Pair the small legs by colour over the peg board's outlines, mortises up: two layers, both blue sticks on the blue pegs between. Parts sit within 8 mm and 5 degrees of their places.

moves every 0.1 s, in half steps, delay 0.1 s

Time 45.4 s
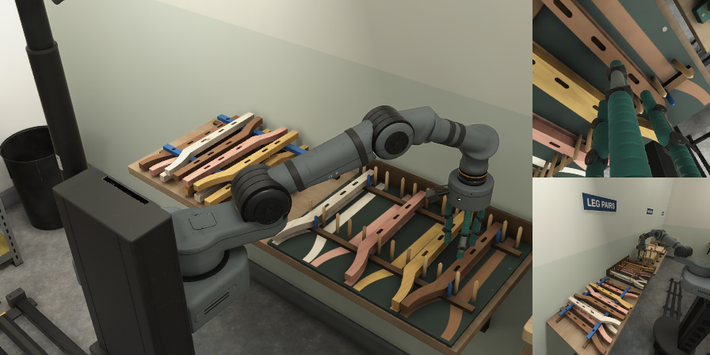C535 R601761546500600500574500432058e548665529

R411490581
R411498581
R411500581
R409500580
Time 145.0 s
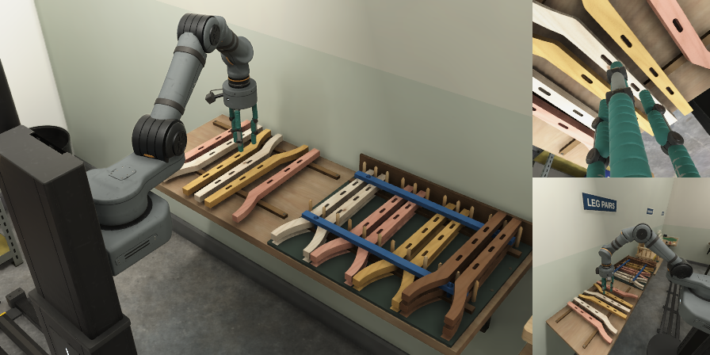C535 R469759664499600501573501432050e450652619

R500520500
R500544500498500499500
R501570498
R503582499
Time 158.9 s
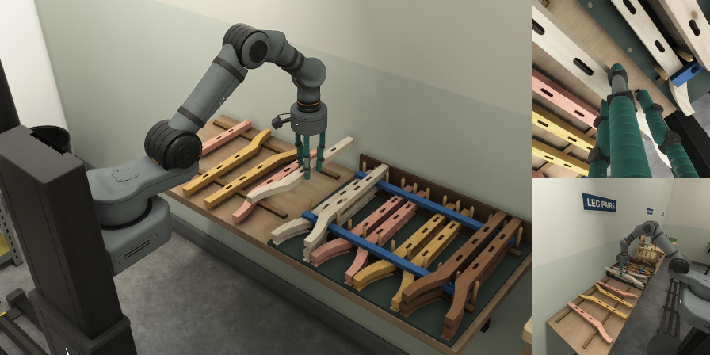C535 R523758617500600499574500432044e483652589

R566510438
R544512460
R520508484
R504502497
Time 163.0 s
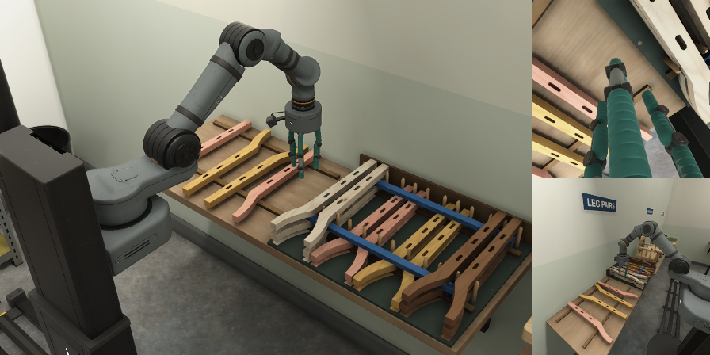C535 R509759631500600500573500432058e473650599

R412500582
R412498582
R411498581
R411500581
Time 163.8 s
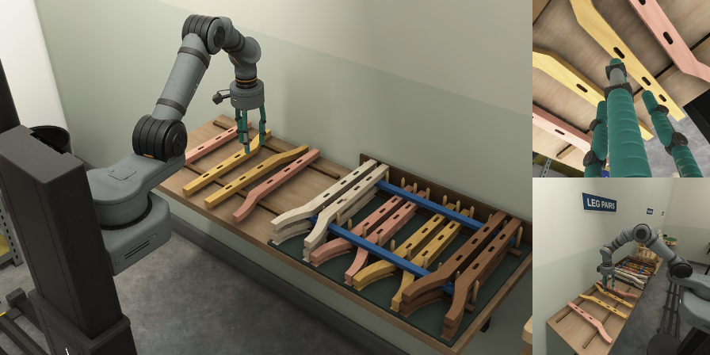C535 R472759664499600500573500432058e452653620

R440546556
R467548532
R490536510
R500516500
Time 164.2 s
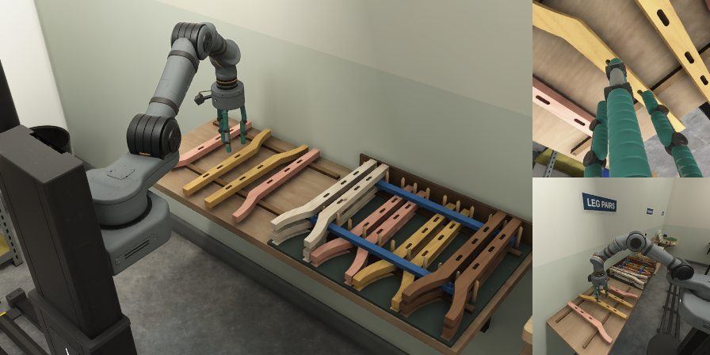C535 R458768676499600499573500432058e444663630

hold
hold
hold
B500504500
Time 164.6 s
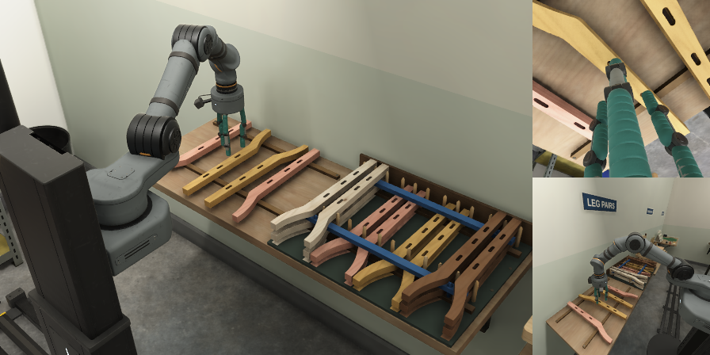C535 R458769676499600500573501432058e444663630

B500516500
B500532500
B500546500
R494502506 B500552500
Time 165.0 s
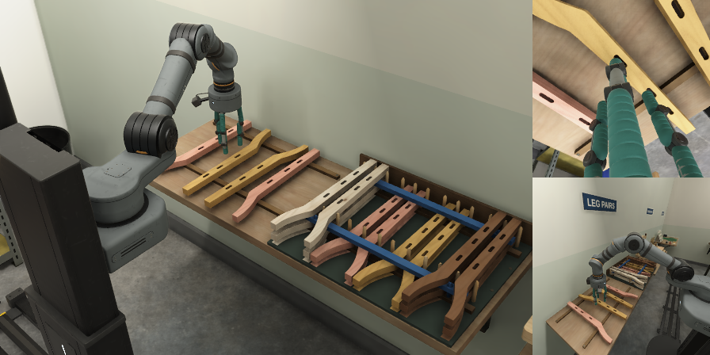C535 R452769682499600501573501432058e435663638

B500550500
B499540500
B499525500
hold
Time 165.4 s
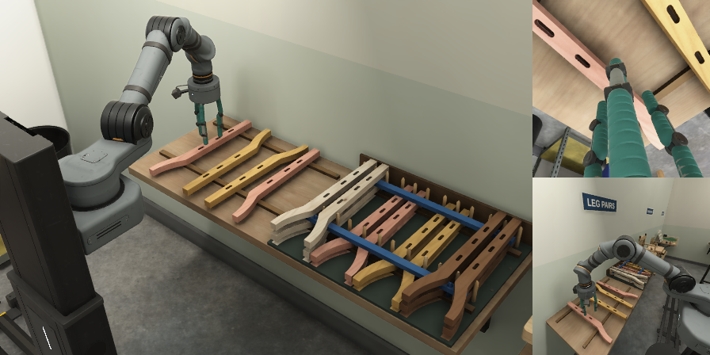C535 R437769697499600500573500432058e422663650

hold
hold
hold
hold
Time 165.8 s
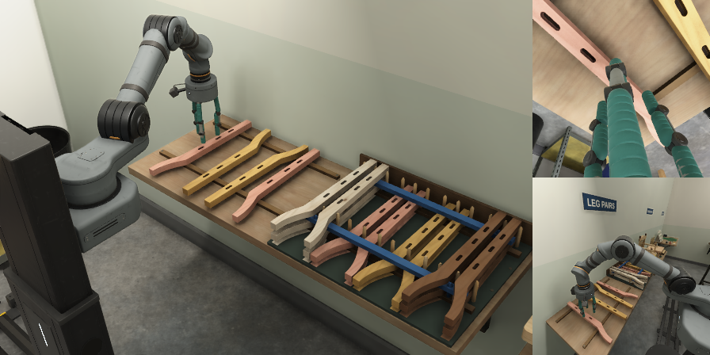C535 R437769696499600500573501432058e422663650

hold
hold
R501520498
R498540499
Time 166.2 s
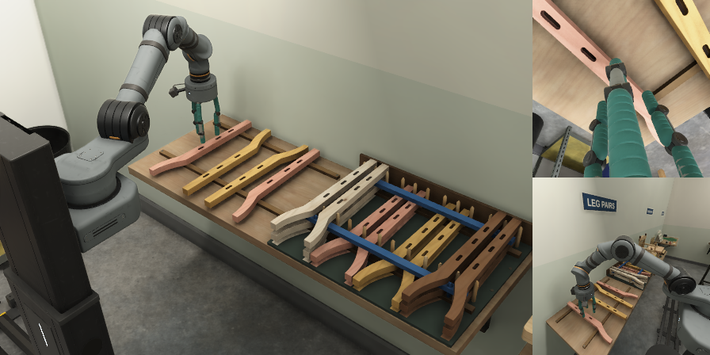C535 R437769697499600500573501432058e422664651

R500548500499500497500
R500544500
R500536500
R500528500502500501500
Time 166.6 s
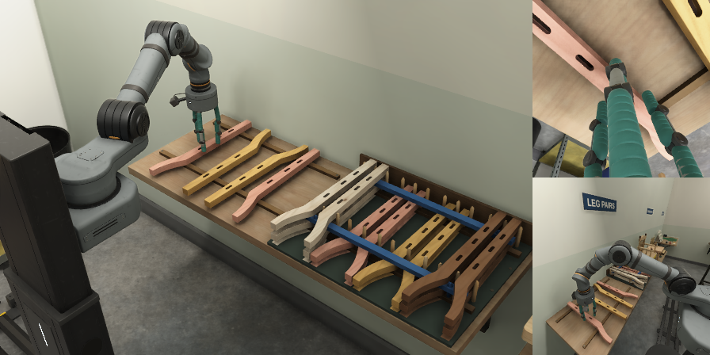C535 R437779696500600499573500432058e422670653

R500516500
hold
hold
R500498500500500500474
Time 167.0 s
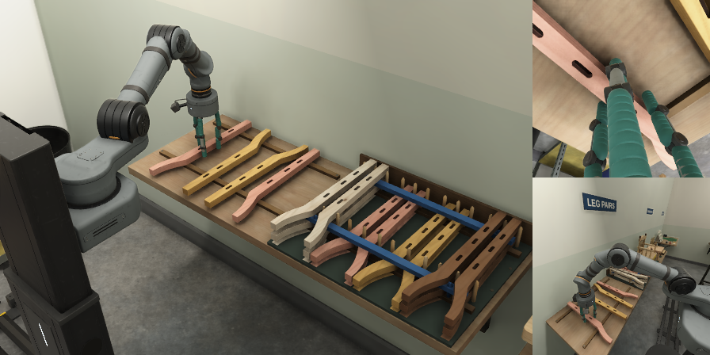C535 R437782697500600500573500432058e423671654

hold
hold
hold
hold
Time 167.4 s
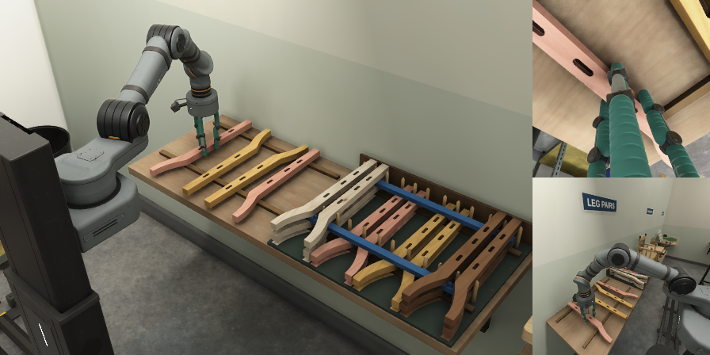C535 R437782697500600500573500432045e423671653

hold
hold
hold
R500478500
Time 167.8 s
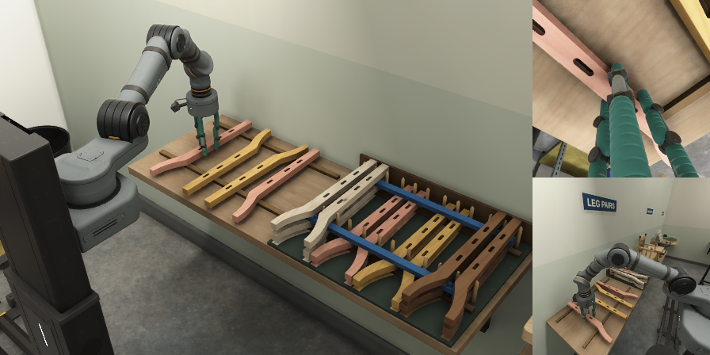C535 R437782697500600500573500432044e423671653

R501450498
R509416491
R523398478
R549412456
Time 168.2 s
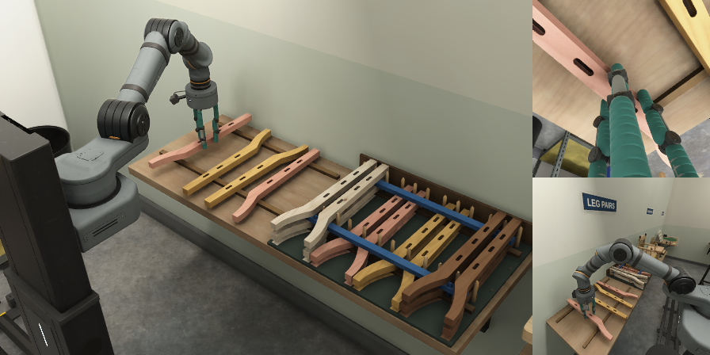C535 R438769695500600501574500432044e423660648

R575440433
R591470420
R594490414
R595500413
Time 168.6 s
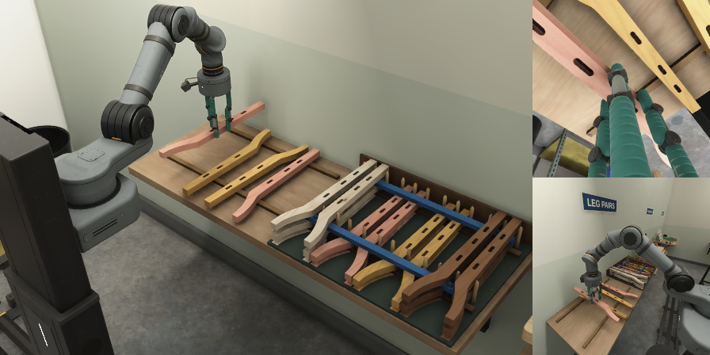C535 R454758681500600500574500432044e434651636

R594500414
R594500414
R595500413
R595500413
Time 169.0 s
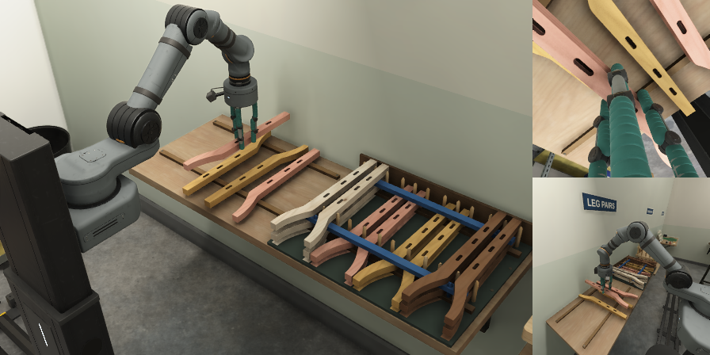C535 R475759662500600500574500432044e447650624

R594500414
R594500414
R594500414
R593500416
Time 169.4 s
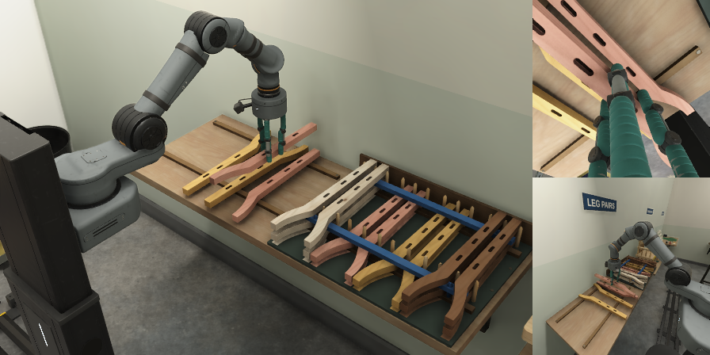C535 R496759643500600500574500432044e460652611

R588500422
R567500439501500498500
R545498458
R522498480
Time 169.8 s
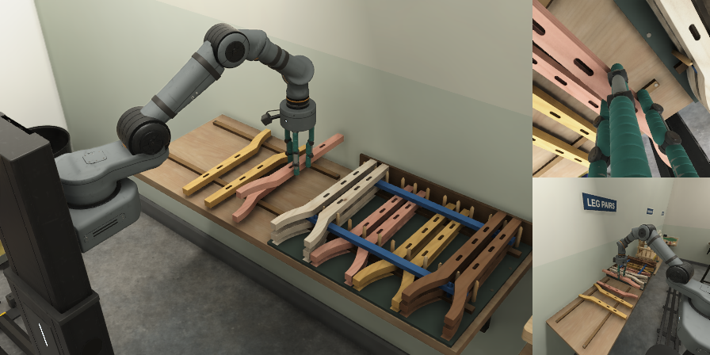C535 R513759627500600500574501432044e469655602

R507498495
hold
hold
B500499500
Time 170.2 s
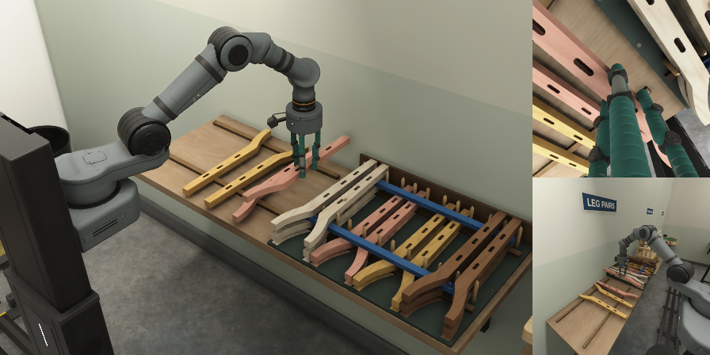C535 R515759626500600500574500432044e470656602

B500493500
B500481500
B501467500
B501455500
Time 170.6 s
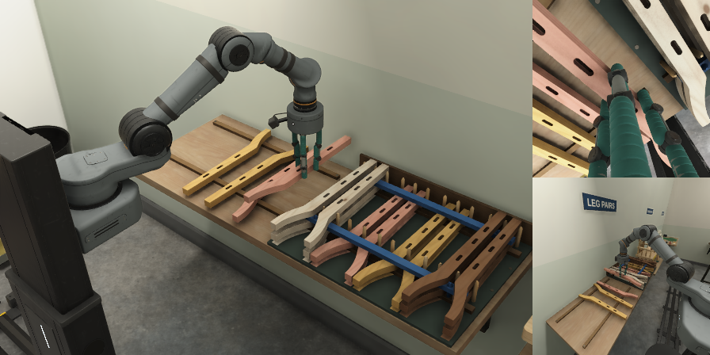C535 R518759623501600500574499432044e475656597

R505500496501500503500 B500447500
B500441500
B500438500
R500500500 B501439500
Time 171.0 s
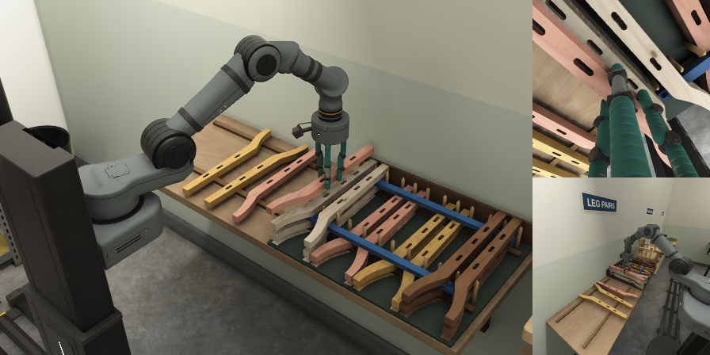C535 R536759606500600500574500432044e494656579

B501442500
B500449500
B500458500
B500470500
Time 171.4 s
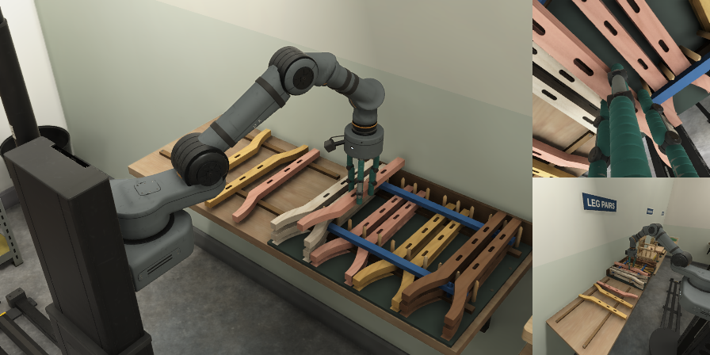C535 R554759589499600500574500432044e511656564

B500483500
hold
hold
hold
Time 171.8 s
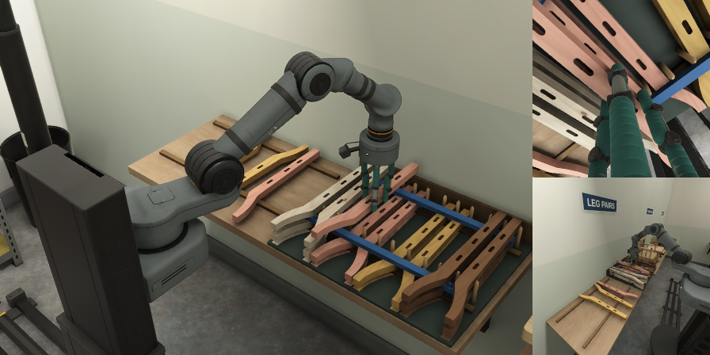C535 R559759585500600500574500432044e514656561

hold
hold
hold
hold
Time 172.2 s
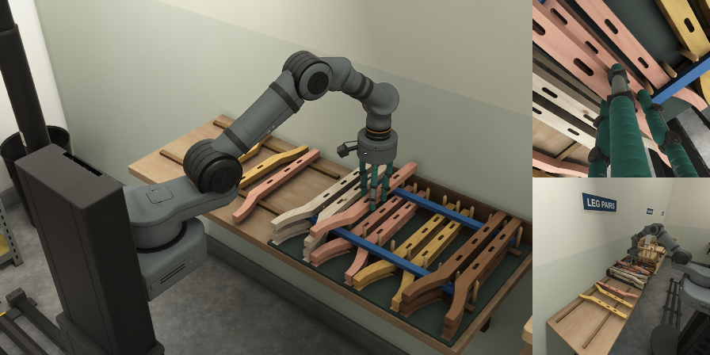C535 R558759585500600500574500432044e514656561

R500516500
R500536500
R500544500
R500540500
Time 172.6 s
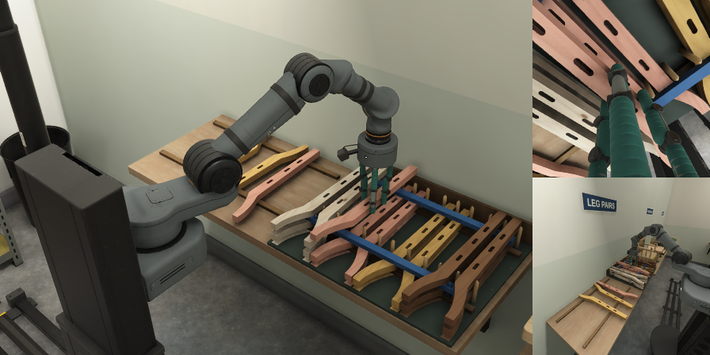C535 R558764585500600500574500432044e515659562

R498534499
R498526499
R500514500
hold
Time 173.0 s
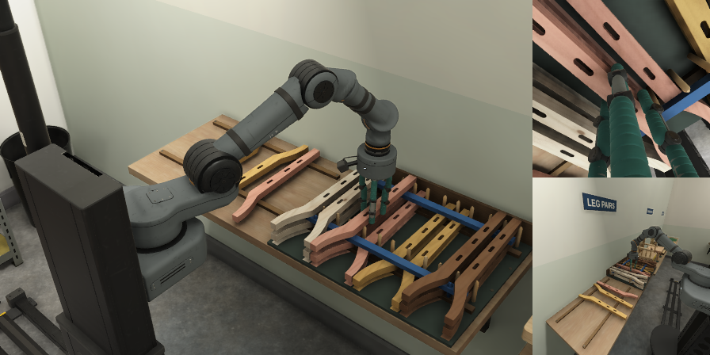C535 R558771585500600500574500432044e517662563

R500504500
hold
R500500500
hold
hold
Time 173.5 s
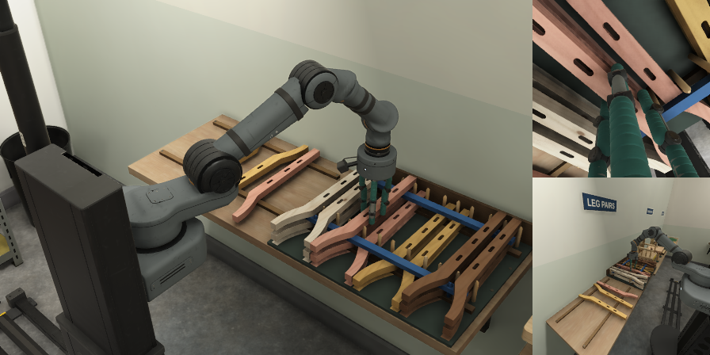C535 R558771585500600500574500432044e517662563

hold
R500500500500500500510
R500500500500500500508
hold
hold
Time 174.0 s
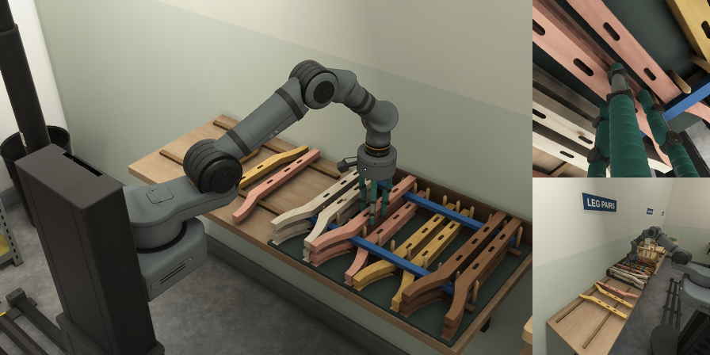C535 R558771585500600500574500432052e517662563

hold
R500486500
R499466502500500500505
R479450518
